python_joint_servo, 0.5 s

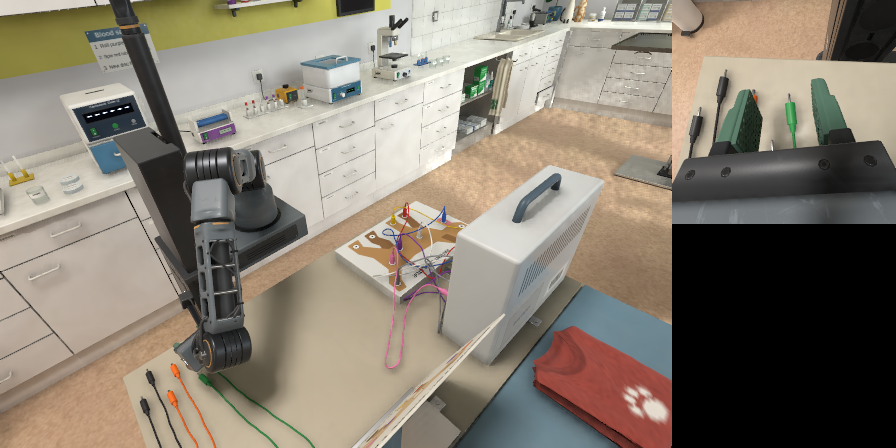R joints 124 58 79 -38 90 -30, -276 -294 74, -19 82 -54, 97 22 0, 48. Torso joints 575. Base. Camera -299 -886 699, 49 65 -58, 75 -65 -8
arm.servo_j([2.162, 1.006, 1.382, -0.663, 1.574, -0.519])
arm.gripper.move(0.048)
torso.move(0.575)
base.move(0.000, 0.000, 0.000)

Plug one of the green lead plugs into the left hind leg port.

arm.servo_j([2.161, 1.119, 1.325, -0.666, 1.528, -0.486])
arm.gripper.move(0.023)
base.move(0.000, 0.000, -0.001)
